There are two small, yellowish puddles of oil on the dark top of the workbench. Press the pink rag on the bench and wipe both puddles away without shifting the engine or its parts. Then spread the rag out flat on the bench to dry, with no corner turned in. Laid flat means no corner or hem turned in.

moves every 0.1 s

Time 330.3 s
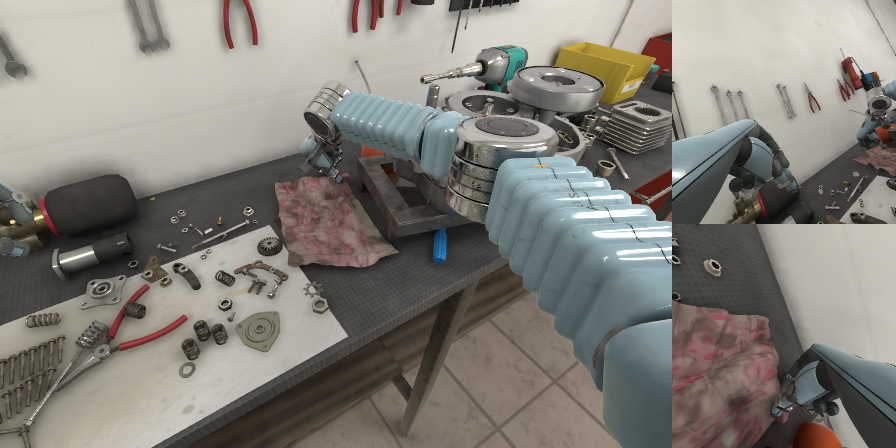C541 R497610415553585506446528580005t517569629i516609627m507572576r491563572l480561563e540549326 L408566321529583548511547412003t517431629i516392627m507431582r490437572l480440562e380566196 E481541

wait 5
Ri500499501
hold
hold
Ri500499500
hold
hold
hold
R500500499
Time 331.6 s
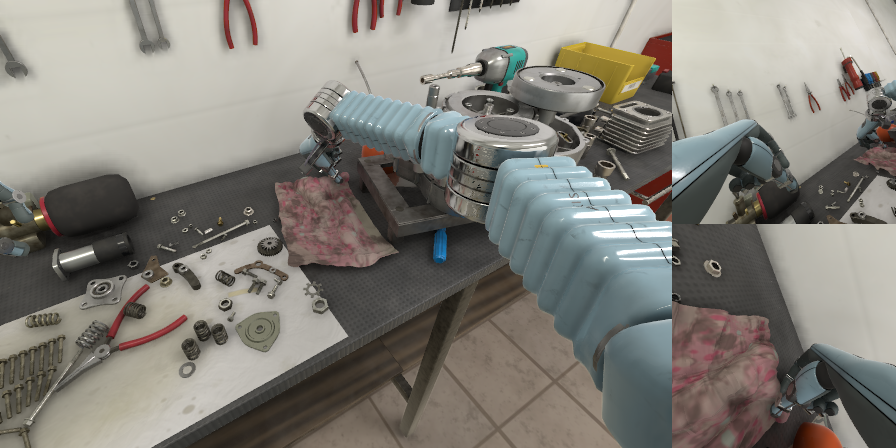C541 R497610415553585506446528580004t517569629i516608628m507572576r491563572l480561563e540549326 L408566321529583548511547412003t517431629i516392627m507431582r490437572l480440562e380566196 E481541

R499500499
R498500498i500499499
R496500497
R495500496
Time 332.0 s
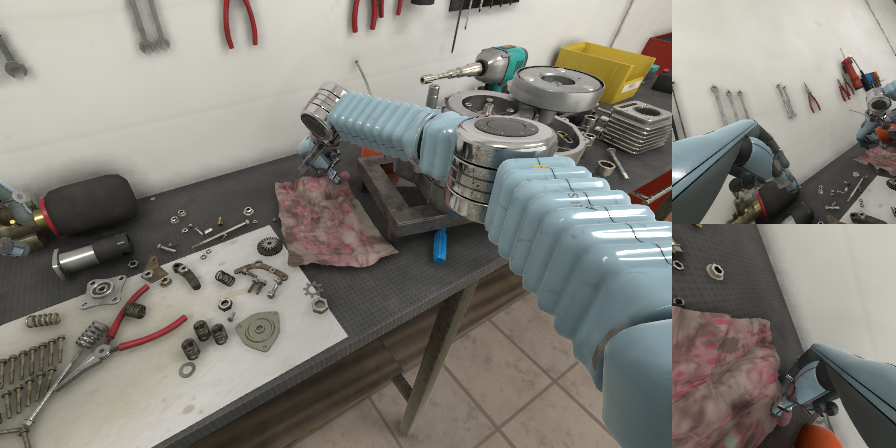C541 R496610414553585506446528580004t517569629i516608627m507572576r491563572l480561563e540549326 L408566321529583548511547412003t517431629i516392627m507431582r490437572l480440562e380566196 E481541

R494499496i500501500
R494499497
R495500497
R497500498
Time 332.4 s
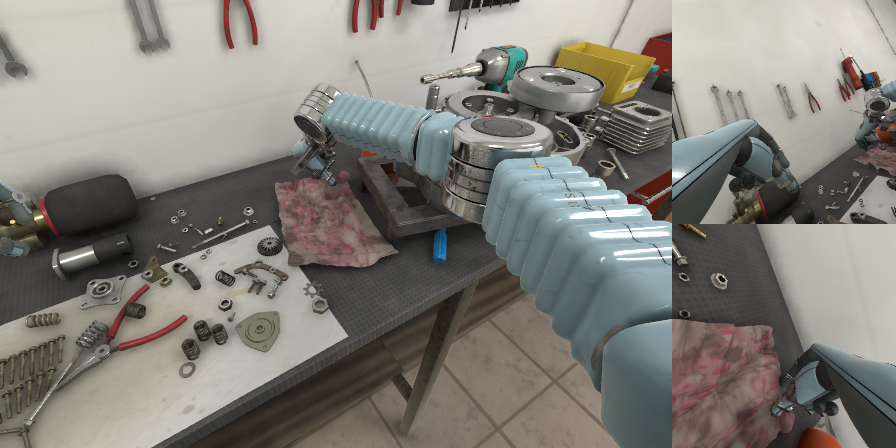C541 R493610413553585506446528580004t517569629i516608627m507572576r491563572l480561563e539549326 L408566321529583548511547412003t517431629i516392627m507431582r490437572l480440562e380566196 E481541

R498499499
hold
hold
hold
R501500499
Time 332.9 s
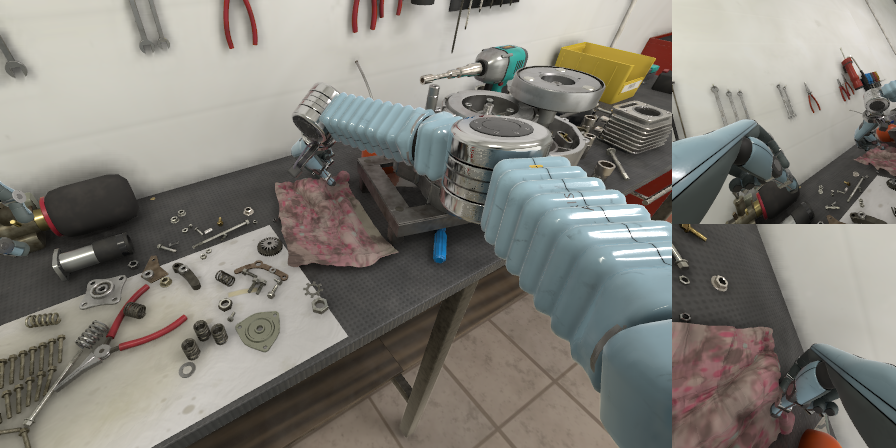C541 R493610413553585506446528580005t517569629i516609627m507572576r491563572l480561563e539549326 L408566321529583548511547412003t517431629i516392627m507431582r490437572l480440562e380566196 E481541

R501500499499501500500
R502499499497501500500
R503499499496500500500
R503498498497500499500
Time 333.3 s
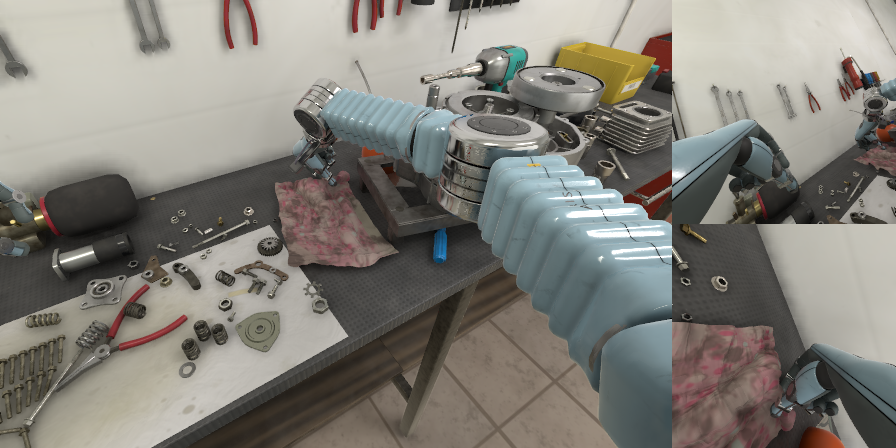C541 R494610412553585502447531579005t517569629i516609627m507572576r491563572l480561563e538549326 L408566321529583548511547412003t517431629i516392627m507431582r490437572l480440562e380566196 E481541

R503498498497501499500
R503498498
R503498498498500500500
R503498497
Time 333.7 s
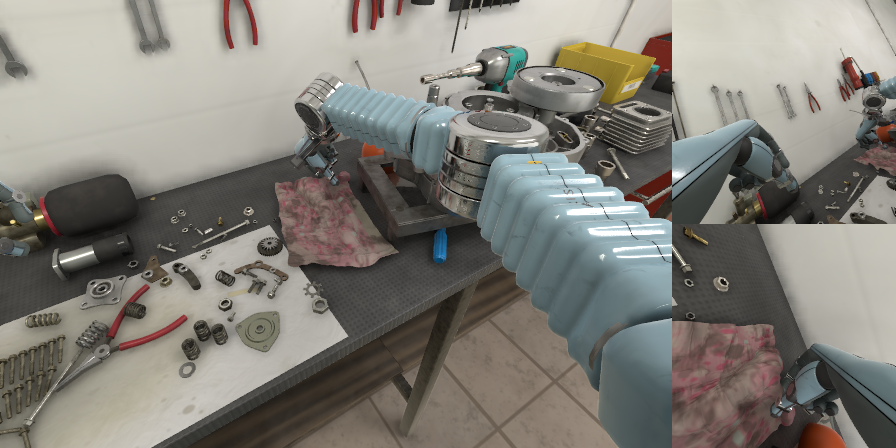C541 R495609411554584499448534578005t517569629i516609627m507572576r491563572l480561563e538548326 L408566321529583548511547412003t517431629i516392627m507431582r490437572l480440562e380566196 E481541

R503497497
R503498497
R502498497
hold
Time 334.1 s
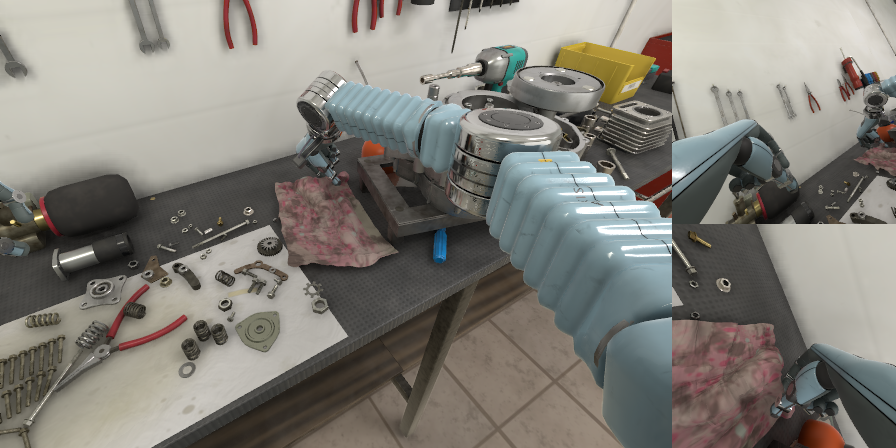C541 R496608410554584499447534578005t517569629i516609627m507572576r491563572l480561563e540548326 L408566321529583548511547412003t517431629i516392627m507431582r490437572l480440562e380566196 E481541

R501499499
Re501496500
hold
hold
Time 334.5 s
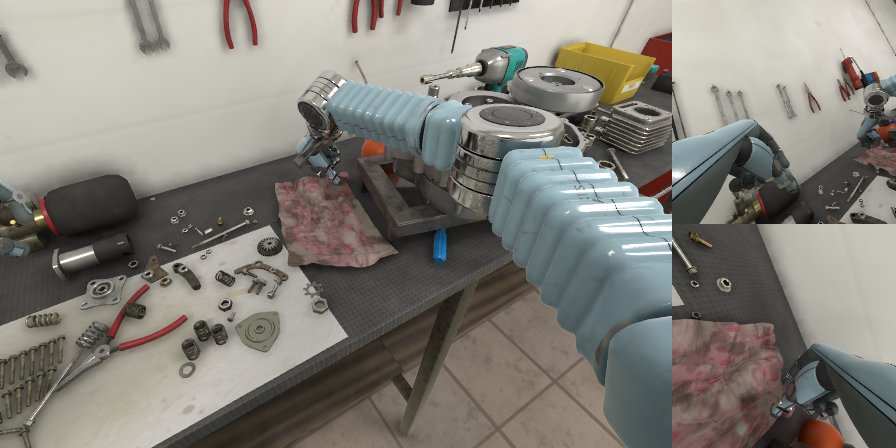C541 R496608410554584499448534578005t517569629i516609627m507572576r491563572l480561563e541547326 L408566321529583548511547412003t517431629i516392627m507431582r490437572l480440562e380566196 E481541

hold
Rt499506497i500495500m500497505
hold
R500500500
Ri500495500
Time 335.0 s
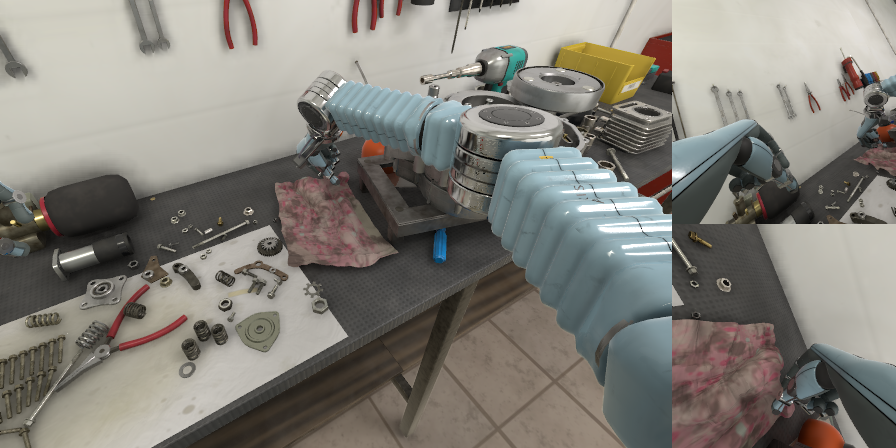C541 R496608410554584499448534578000t517573627i516606627m506569580r491563572l480561563e540547326 L408566321529583548511547412003t517431629i516392627m507431582r490437572l480440562e380566196 E481541

Rt498502499
Rt499501500
Rt499496501i501495500
Ri501495500
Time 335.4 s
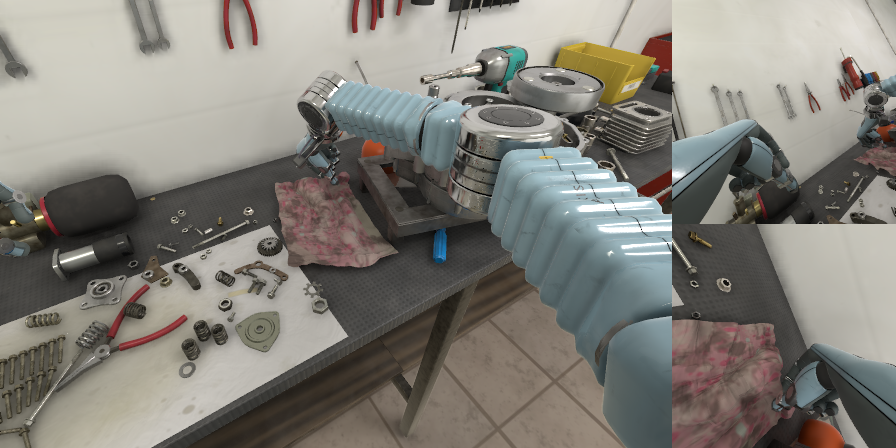C541 R496608410554584499448534578000t518574627i517603627m506567581r491563572l480561563e540547326 L408566321529583548511547412003t517431629i516392627m507431582r490437572l480440562e380566196 E481541

hold
Rt498497501i500495500
Ri500495500
Ri500495500
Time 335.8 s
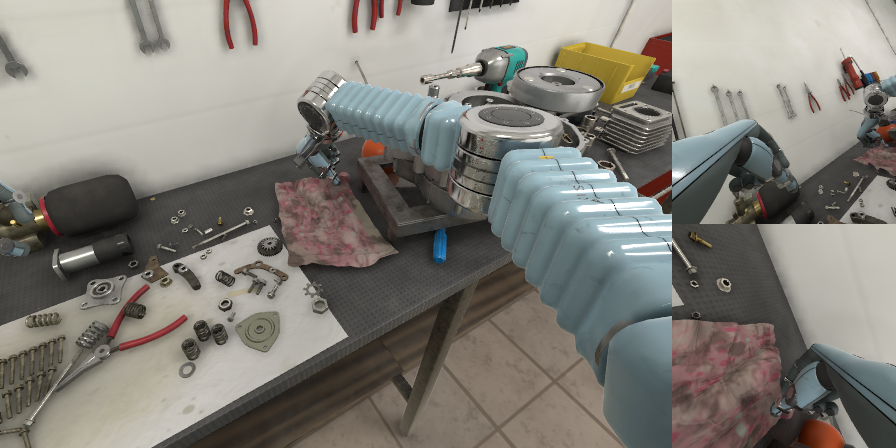C541 R496608410554584499448534578000t517569628i517598628m507568581r491563572l480561563e540547326 L408566321529583548511547412003t517431629i516392627m507431582r490437572l480440562e380566196 E481541

Ri501495500
Ri501495500
Ri500495500
Ri500495500
Rt499504499i500496499
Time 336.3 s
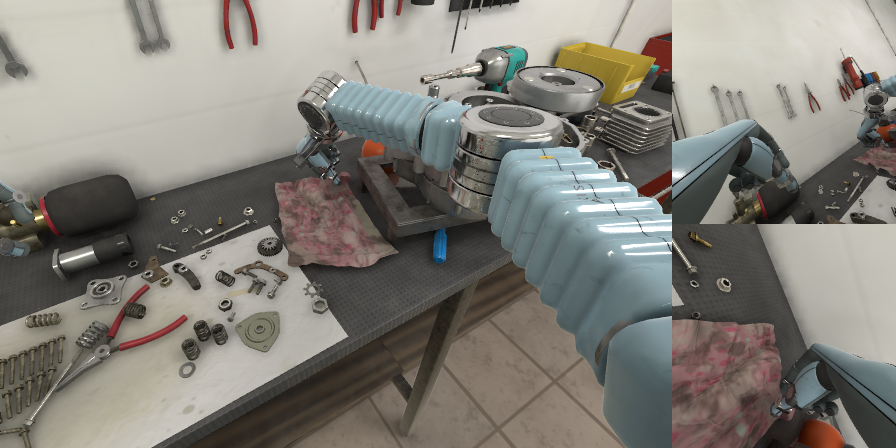C541 R496608410554584499448534578000t517569628i518594628m507568581r491563572l480561563e540547326 L408566321529583548511547412003t517431629i516392627m507431582r490437572l480440562e380566196 E481541

Rt500511495i502489496m500500497r500500497l500500497
Rt500518491i503482492m500499496r500499496
Rt501520491i504479491m500499496l501500496
Rm500499496r500500496l501500497
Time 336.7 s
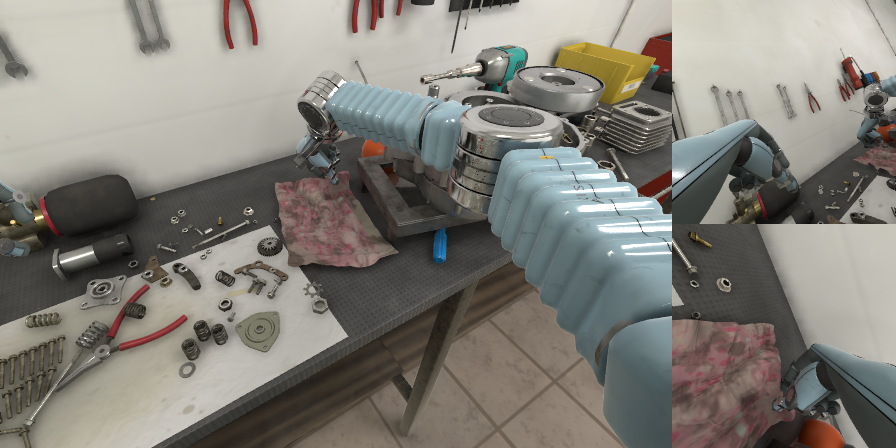C541 R496608410554584499448534578000t518575626i520590626m507568579r491562569l480561560e540547326 L408566321529583548511547412003t517431629i516392627m507431582r490437572l480440562e380566196 E481541

R500500500t500517493m501499496r499500496l501500497
Rm501499496r499500496l500500497
R500500501m500499496r499500496l500500497
R500501501i504481493m500499496r500500496l500500497
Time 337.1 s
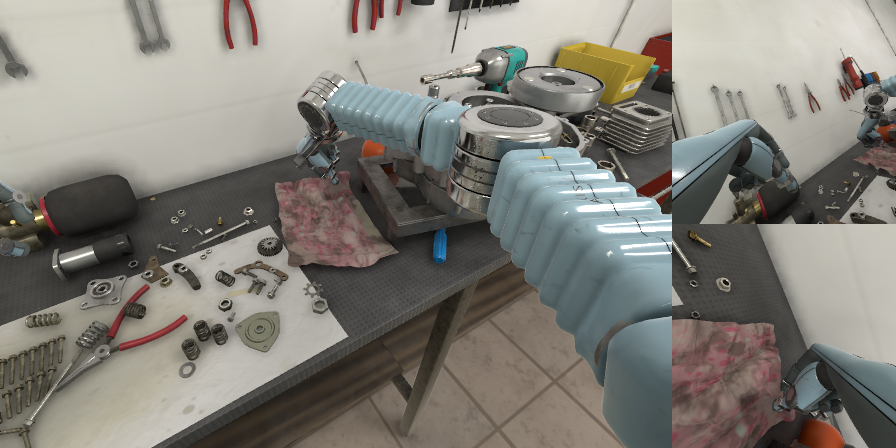C541 R496608410554584499448534578000t517575626i519590626m507568576r490562564l479561556e540547326 L408566321529583548511547412003t517431629i516392627m507431582r490437572l480440562e380566196 E481541

R499501500m500499496r500500496l500500497
R499501500m500499496r500500496l500501497
Rm500499496r500501497l500501497
R500500501m500500496
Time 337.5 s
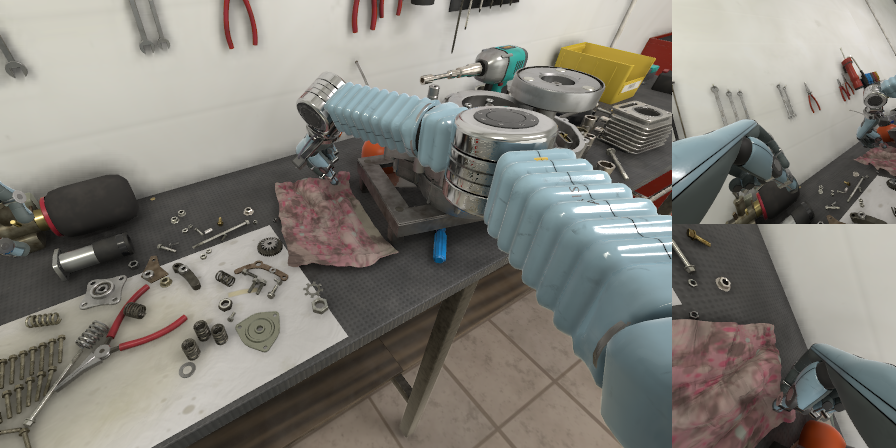C541 R495609410554584499448534578000t517575626i519590626m507568572r491562560l478562552e539547326 L408566321529583548511547412003t517431629i516392627m507431582r490437572l480440562e380566196 E481541

R500500501m500500496r499502499
Rm500500496r499502499
R499501500m500500496r499502499
hold
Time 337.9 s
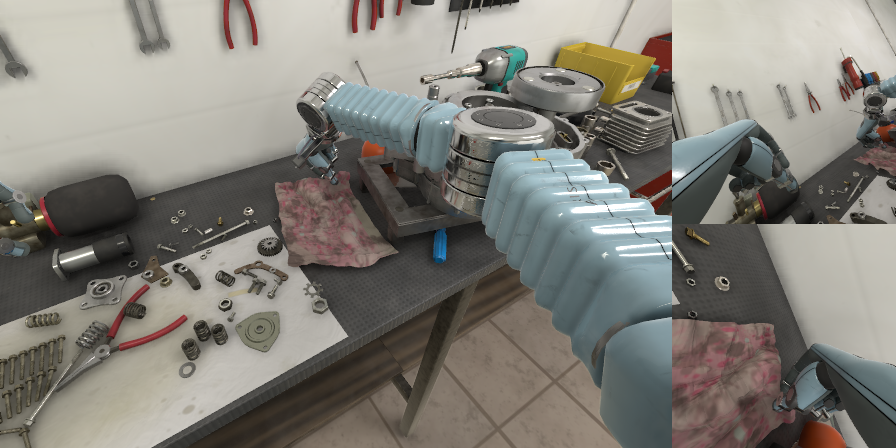C541 R495609411554584499448534578000t517575626i519590626m507569568r490564558l478562551e539547326 L408566321529583548511547412003t517431629i516392627m507431582r490437572l480440562e380566196 E481541

R500501501r500501499
hold
hold
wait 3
R500499500
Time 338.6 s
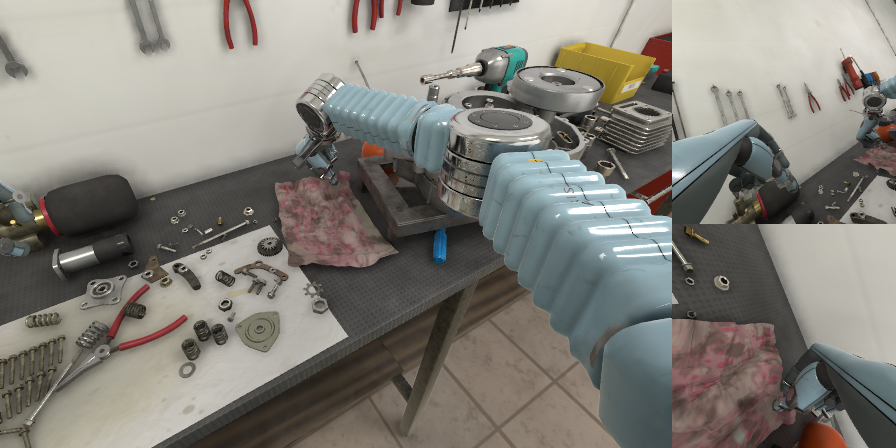C541 R495609411554584499448534578000t517575626i519590626m507569567r491564558l478562551e538547326 L408566321529583548511547412003t517431629i516392627m507431582r490437572l480440562e380566196 E481541

R500497501501500500500
R499495501
R500492501502500501500
R500490500504500501500
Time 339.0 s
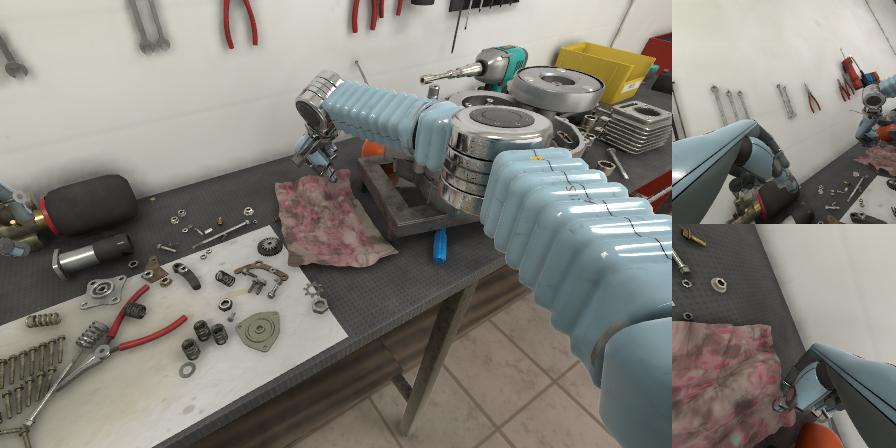C541 R495607412553585500447533579000t517575626i519590626m507569567r491564558l478562551e539547326 L408566321529583548511547412003t517431629i516392627m507431582r490437572l480440562e380566196 E481541

R500488500506500502500
R500486501507499502500
R499485501507499502500
R499485501507500502500
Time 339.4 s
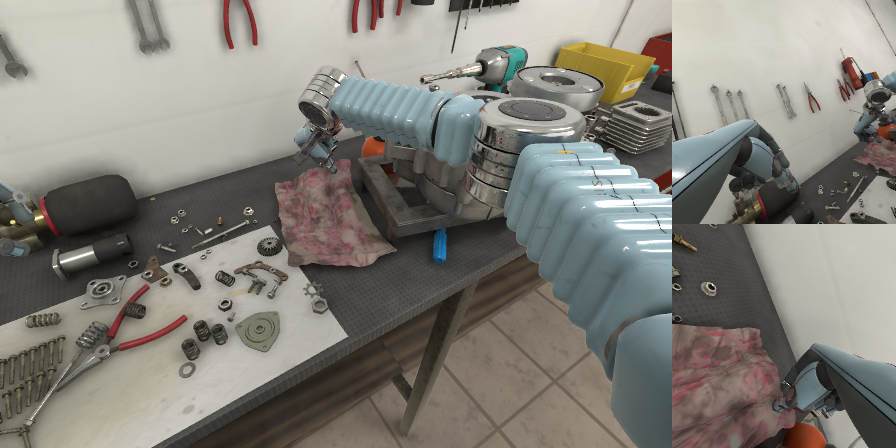C541 R494601412551586510446523581000t517575626i519590626m507569567r491564558l478562551e545545326 L408566321529583548511547412003t517431629i516392627m507431582r490437572l480440562e380566196 E481541

R500486501506500502500
R500489501505499502500
R500492500504499501500
R500495500503500501500
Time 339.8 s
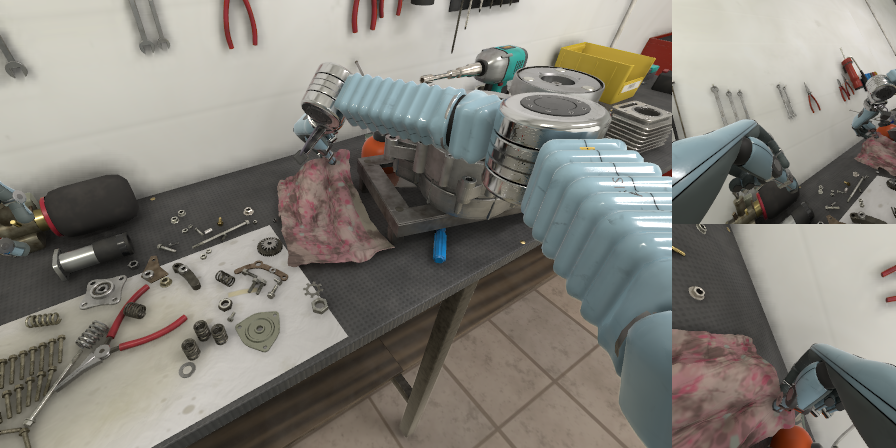C541 R494596413549586517445515582000t517575626i519590626m507569567r491564558l478562551e550544326 L408566321529583548511547412003t517431629i516392627m507431582r490437572l480440562e380566196 E481541

R501497500
hold
hold
R501496498500500501500
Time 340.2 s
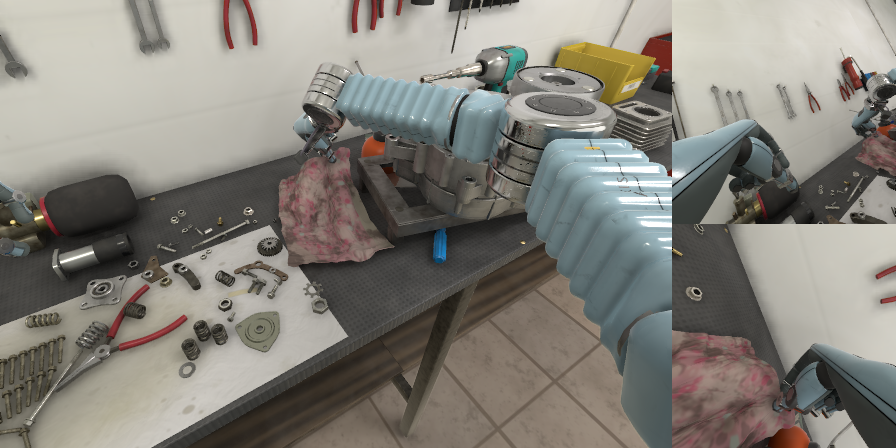C541 R494596413548586518445514582000t517575626i519590626m507569567r491564558l478562551e550544326 L408566321529583548511547412003t517431629i516392627m507431582r490437572l480440562e380566196 E481541

R501491495501500502500
R503485490503501505500
R505480486504502507500e525491496
R506475483505502508500
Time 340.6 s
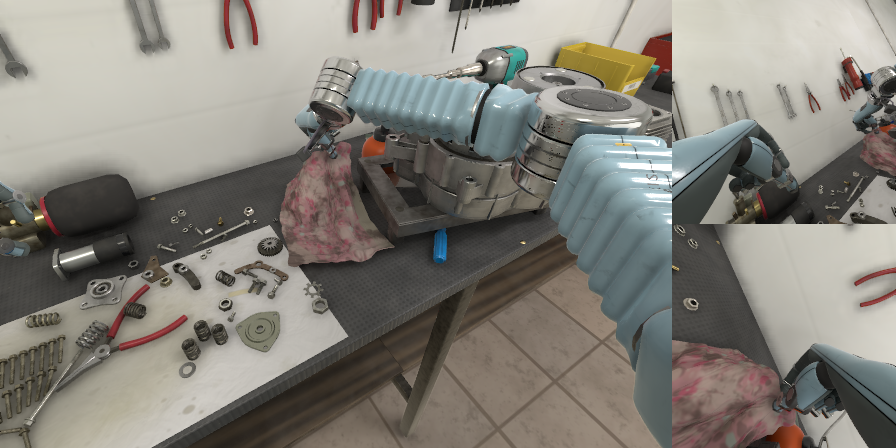C541 R495590409542588521446506584000t517575626i519590626m507569567r491564558l478562551e558541324 L408566321529583548511547412003t517431629i516392627m507431582r490437572l480440562e380566196 E481541

R506472481505502509500
R507472479505502510500
R508473478505502510500
R509475476505502510500
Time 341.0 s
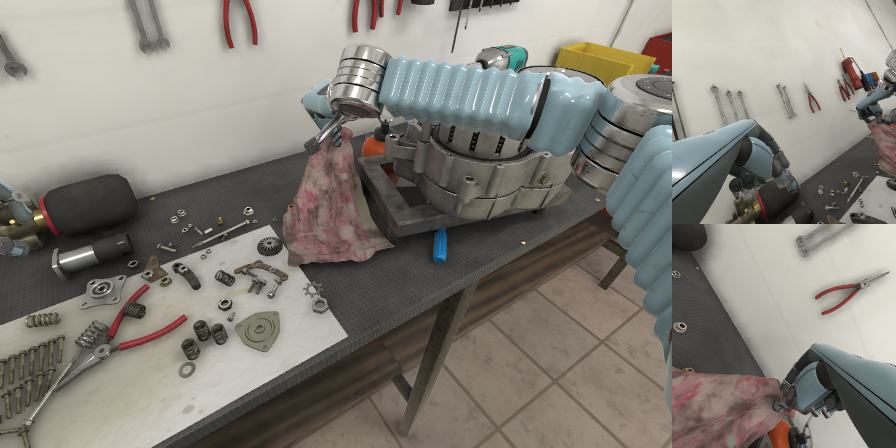C541 R497578401530591528448491585000t517575626i519590626m507569567r491564558l478562551e571538320 L408566321529583548511547412003t517431629i516392627m507431582r490437572l480440562e380566196 E481541

R510476475505502510500
R510478474504502509500
R510479473504502509500
R509481476504502509500e522492486
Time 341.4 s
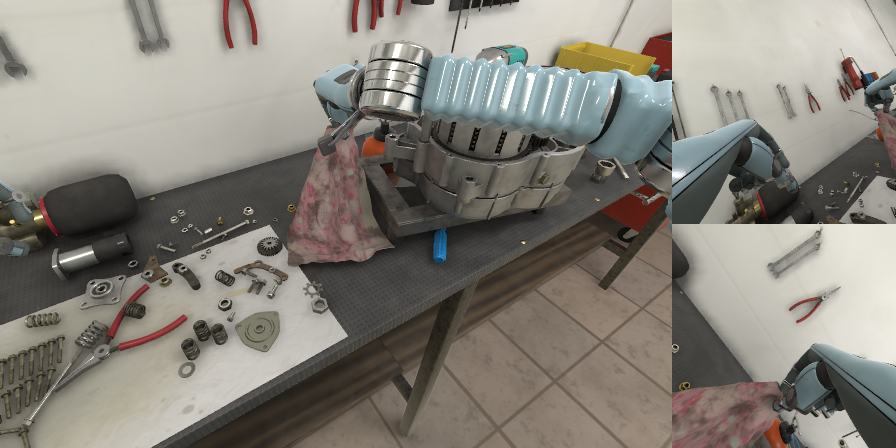C541 R501567389517592535453477585000t517575626i519590626m507569567r491564558l478562551e583536314 L408566321529583548511547412003t517431629i516392627m507431582r490437572l480440562e380566196 E481541

R508484480503502507500
R506488486502501505500
R504492491501501503500
hold
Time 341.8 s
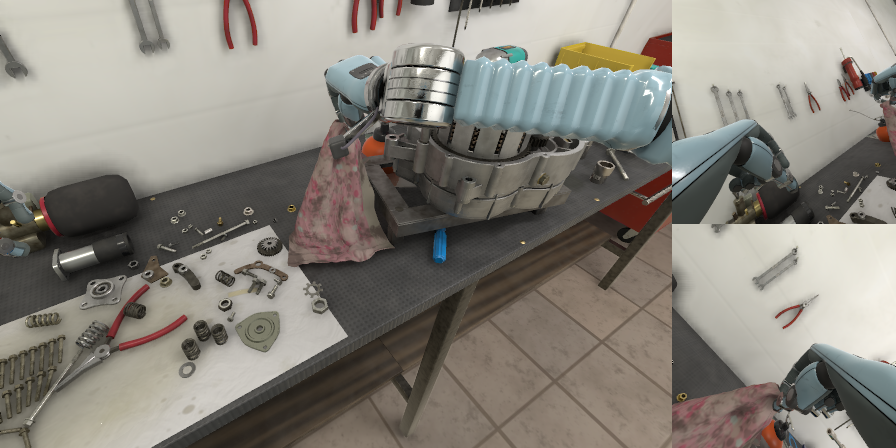C541 R503562383510592538457469585000t517575626i519590626m507569567r491564558l478562551e588534310 L408566321529583548511547412003t517431629i516392627m507431582r490437572l480440562e380566196 E481541

R500499499
hold
hold
hold
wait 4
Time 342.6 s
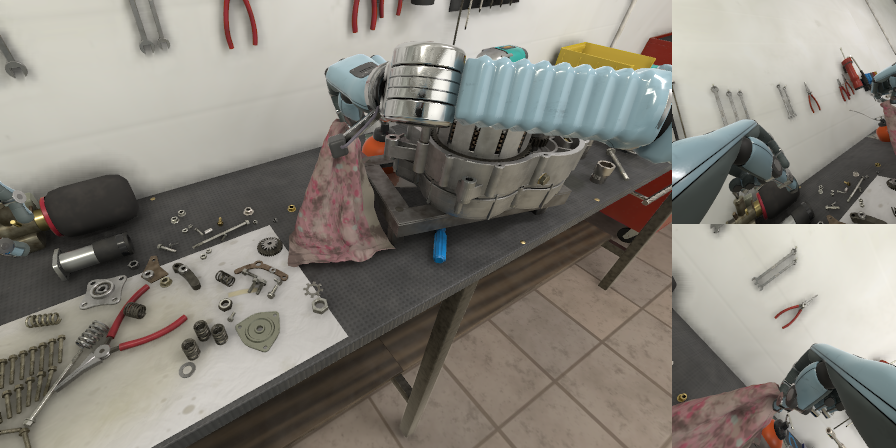C541 R503562383510592538457470585000t517575626i519590626m507569567r491564558l478562551e588534310 L408566321529583548511547412003t517431629i516392627m507431582r490437572l480440562e380566196 E481541

R500499499501498500500
R500499498501495500500
R500500496500491499500
R499500495500488498500
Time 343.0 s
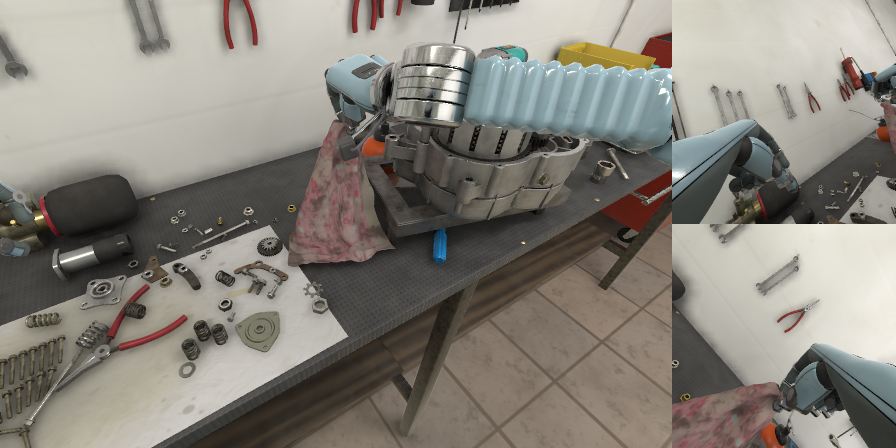C541 R503562382508592539452469582000t517575626i519590626m507569567r491564558l478562551e591533308 L408566321529583548511547412003t517431629i516392627m507431582r490437572l480440562e380566196 E481541

R498500495500486497500
R498500495501484496500
R498500494501483497500
R499500494500483497500
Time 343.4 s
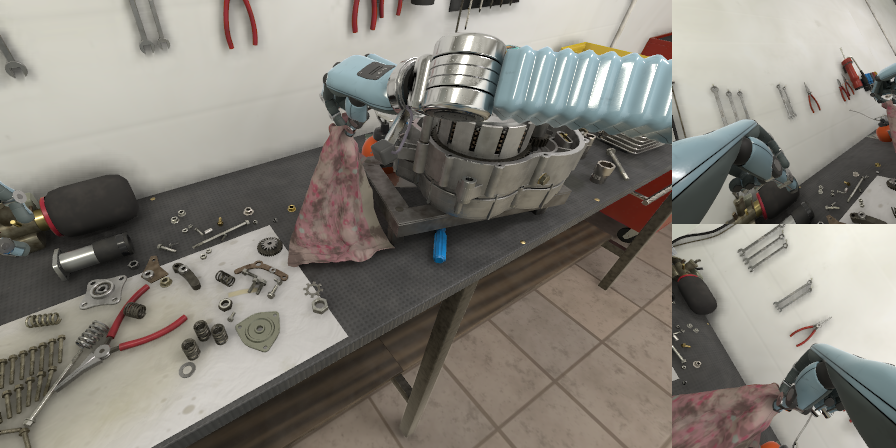C541 R502562380503591542431472567000t517575626i519590626m507569567r491564558l478562551e596530304 L408566321529583548511547412003t517431629i516392627m507431582r490437572l480440562e380566196 E481541

R499499494500483497500
R498499494500483497500
R498500494500483497500
R498499495501484497500
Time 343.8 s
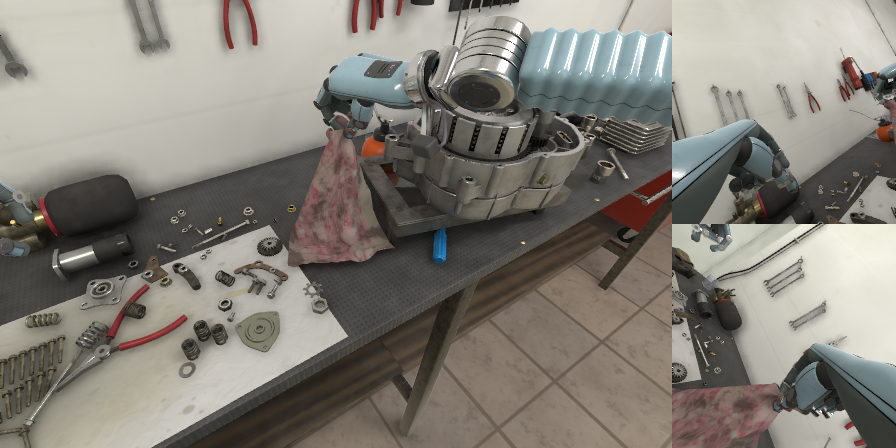C541 R501562377497591542415476546000t516575626i519590626m507569567r491564558l478562551e597525301 L408566321529583548511547412003t517431629i516392627m507431582r490437572l480440562e380566196 E481541

R499499495501484497500
R499500495500483497500
R498500495500483497500
R497500494501483497500e495509507
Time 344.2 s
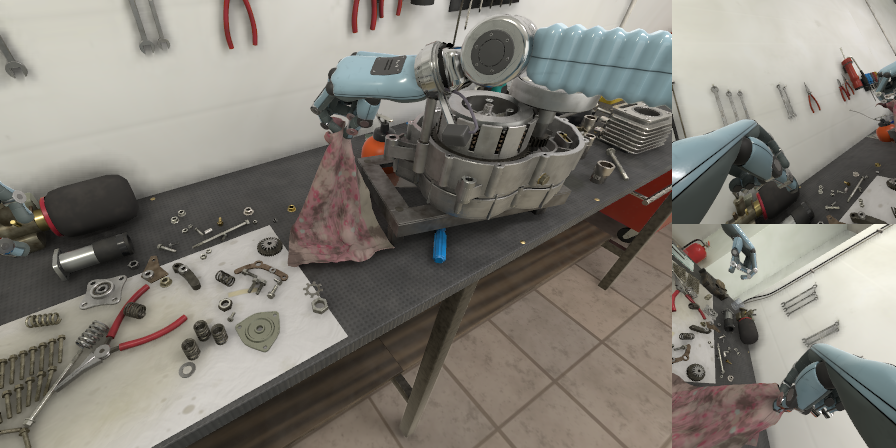C541 R500562375491591541405480523000t516575626i519589626m507569567r491564558l478562551e597526302 L408566321529583548511547412003t517431629i516392627m507431582r490437572l480440562e380566196 E481541

R497500493501483496500
R497499494500483496500
R497500494500483497500
R498500495501483497500
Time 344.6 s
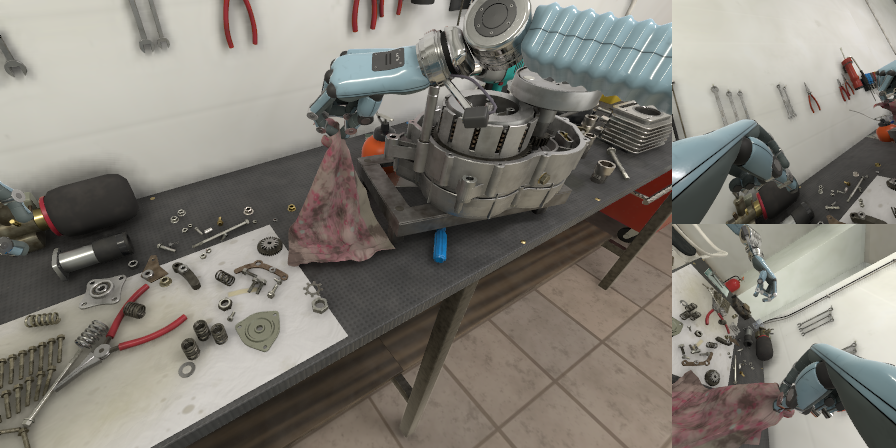C541 R498561372485591539401485498000t516575626i519589626m507569567r491564558l478562551e593530306 L408566321529583548511547412003t517431629i516392627m507431582r490437572l480440562e380566196 E481541

R498500495501483497500
R497499494500483497500
R497499494500483496500
R498500495501483496500
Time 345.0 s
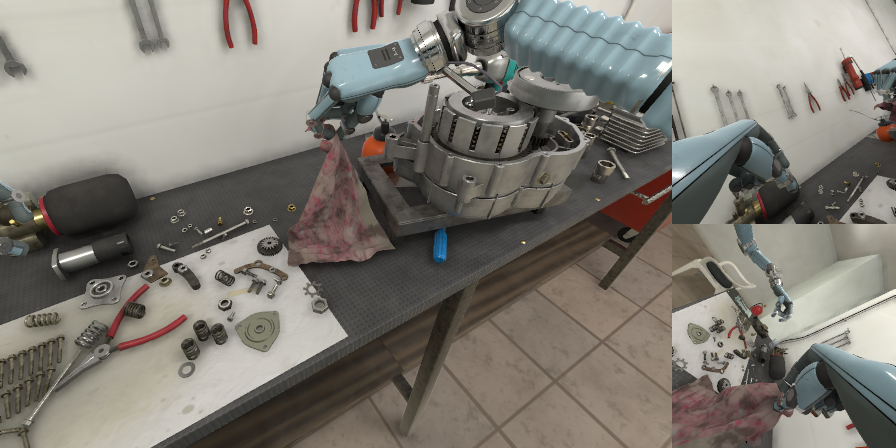C541 R497561370479591535405489471000t516575626i519589626m507569567r491564558l478562551e587534311 L408566321529583548511547412003t517431629i516392627m507431582r490437572l480440562e380566196 E481541

R498500495501484496500
R498499495500484496500e477497514
R498499496500485497500
R497500497500487497500
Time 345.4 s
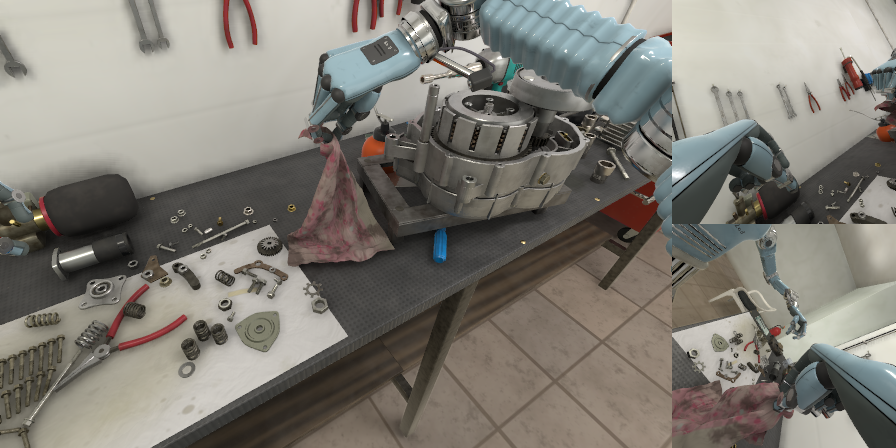C541 R496561368475592530414494448000t516575626i519589626m507569567r491564558l478562551e577534317 L408566321529583548511547412003t517431629i516392627m507431582r490437572l480440562e380566196 E481541

R498501497500491497500
R499499498500495498500
R500499499500497499500
hold
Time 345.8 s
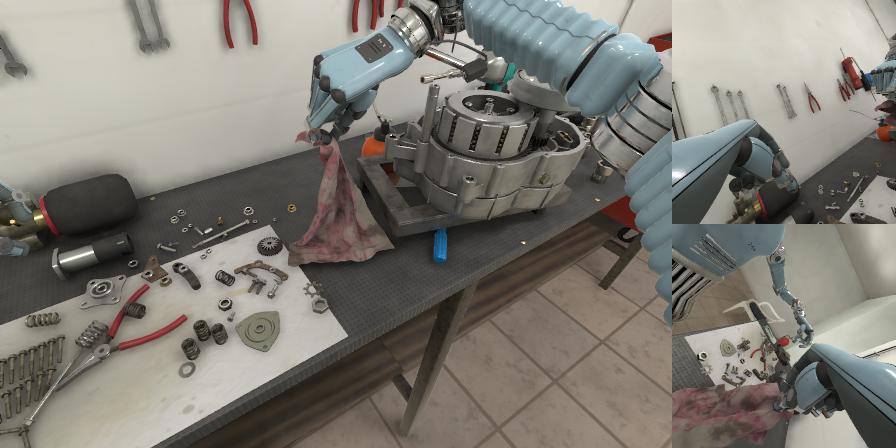C541 R495561367475593528420496440000t516575626i519589626m507569567r491564558l478562551e572534320 L408566321529583548511547412003t517431629i516392627m507431582r490437572l480440562e380566196 E481541

hold
hold
hold
L503499504499501499500t499503499i500494500
L507499509498503497500t499508499i500488500
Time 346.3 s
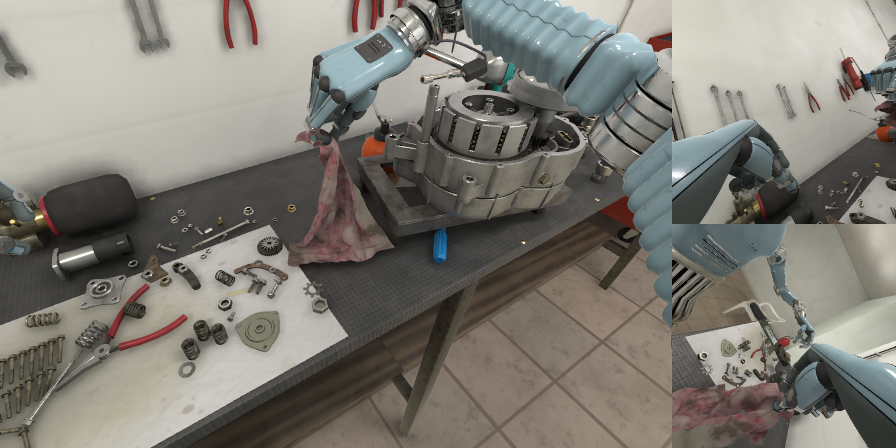C541 R495561367475593528420497440000t516575626i519589626m507569567r491564558l478562551e572534320 L409566322530583547510547412004t517431629i516391627m507431582r490437572l480440562e380566197 E481541

L513500516496506495500
L519500523495508493500t499505499
L523499529494509492500t499504499
L526499532493510491500
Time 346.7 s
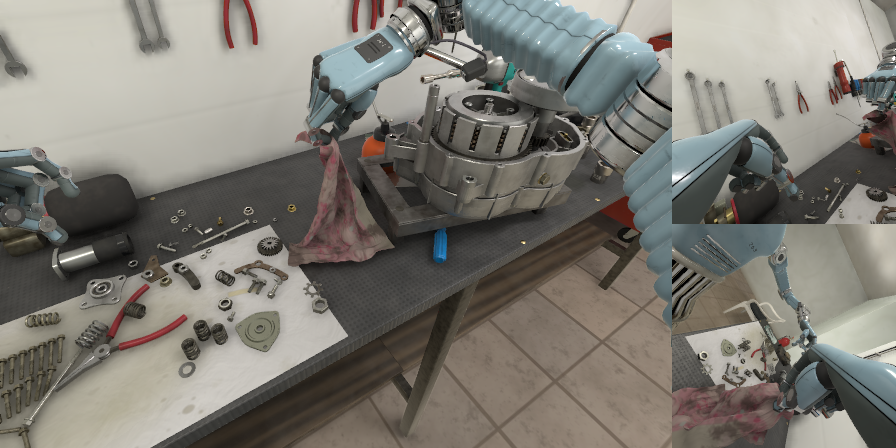C541 R495561367475593528420497440000t516575626i519589626m507569567r491564558l478562551e572534320 L418566331543583537504539408020t517441628i516380627m507430582r490437572l480440562e376561210 E481541

L527499533493511490500
L527499533493511489500
L528499534493511489500
R501500499 L528500534493511490500
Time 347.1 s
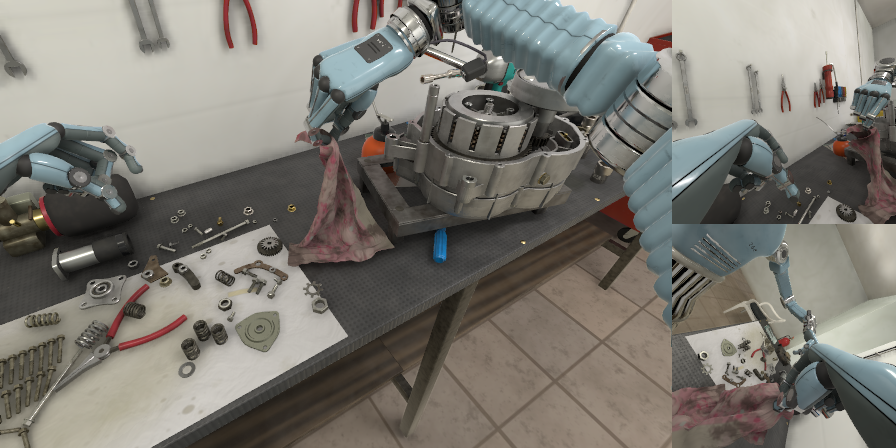C541 R495561367475593528420497440000t516575626i519589626m507569567r491564558l478562551e572534320 L430566345560578519493528404021t517443628i516380627m507430582r490437572l480440562e378564232 E481541

L528500534493511490500
L529500533493511490500
L531501532493510491500
L532504530492508491500
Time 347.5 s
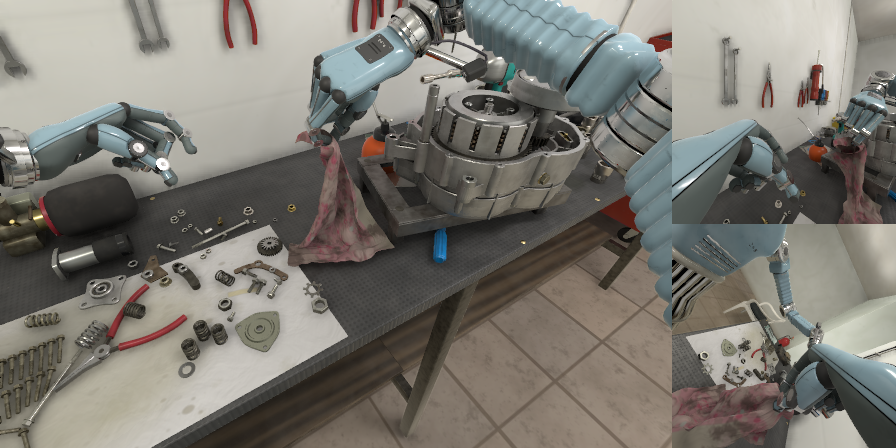C541 R496561367475593528420497440000t516575626i519589626m507569567r491564558l478562551e572534319 L444566359573569498480519404021t517443628i516380627m507430582r490437572l480440562e388567254 E481541

L533505528492507492500
L533507527492506493500
L534508525492504493500
L535510524492504494500
